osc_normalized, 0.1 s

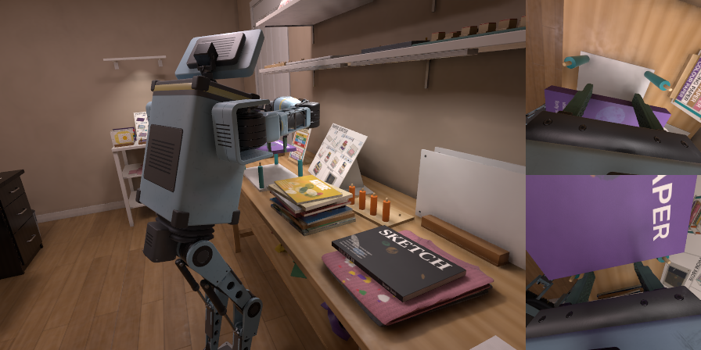R 475 76 183, -3 -5 -100, 92 -40 -1, 70. L 594 351 185, 0 5 -100, 92 -40 -2, 71. Base. Camera -534 -956 535, 62 72 -31, 74 -67 -7

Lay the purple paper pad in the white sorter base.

[0.000, 0.000, 0.000, 0.000, 0.000, 0.000, -0.27, 0.003, -0.003, 0.000, 0.000, 0.000, 0.000, -0.28, 0.000, 0.000, 0.000]
